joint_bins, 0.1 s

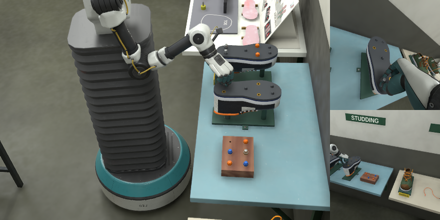R joints 9 -1 115 -24 -94 35, 434 -294 179, 1 2 -100, 73 -68 -1, 3, tips 14 34 124, 16 60 125, 7 45 63, -10 42 57, -22 41 51. Torso joints 441. Base. Camera 264 -1600 1338, -4 71 -70, 100 -2 -8

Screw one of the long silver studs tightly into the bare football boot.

136 123 113 109 116 160 0 128 128 128 128 128 128 128 128 128 128 128 128 127 129 128 128 128 128 128
